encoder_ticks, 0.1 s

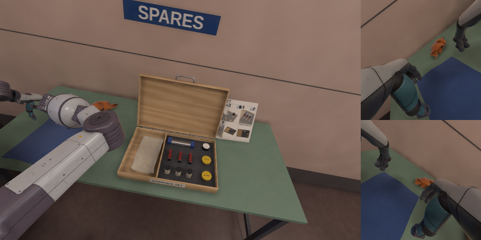R joints 117 -1 -105 91 52 -64 81, 661 332 124, 1 0 -100, 90 43 1, 81, tips 21 7 153, 30 109 155, 6 108 155. L joints 137 94 -125 120 50 -55 58, 587 536 125, -1 0 -100, -95 -30 0, 81, tips 21 -7 153, 30 -108 155, 6 -109 154. Torso joints 456. Base. Camera 296 -562 928, 67 31 -67, 52 -84 13
3376,2033,854,3085,2645,1319,2966,81,21,7,153,30,109,155,6,108,155,3602,3115,627,3417,2622,1419,2706,81,21,-7,153,30,-108,155,6,-109,154,456,0,0,2048

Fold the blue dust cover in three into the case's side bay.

3314,2026,886,3055,2603,1309,2919,81,21,7,153,30,109,155,6,109,155,3585,3112,605,3402,2589,1441,2745,81,21,-7,153,30,-108,155,6,-108,154,456,0,0,2048
